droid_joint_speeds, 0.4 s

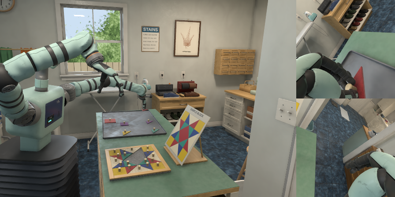R joints 143 83 -100 94 -120 108 -158, 500 -308 1286, 0 0 -100, 94 -34 0, 81, tips 13 -10 103, 18 89 104, 3 90 105. L joints 91 77 -103 55 102 -87 119, 548 629 961, 0 0 -100, 0 -100 0, 7, tips 13 -29 105, 20 -49 105, 5 -49 105. Torso joints 233. Base. Camera 693 -1074 1447, -6 97 -23, 100 7 1

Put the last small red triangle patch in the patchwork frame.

[0.01, 0.00, 0.00, -0.01, 0.00, 0.01, -0.01, 0.00, 0.000, 0.000, 0.000, 0.000, 0.000, 0.000, 0.000, 0.000, 0.000, 0.26, 0.28, -0.10, 0.81, -0.26, 0.15, -0.03, 0.93, 0.000, 0.000, 0.000, 0.000, 0.000, 0.000, 0.000, 0.000, 0.000, -0.003, 0.000, 0.000, 0.000]
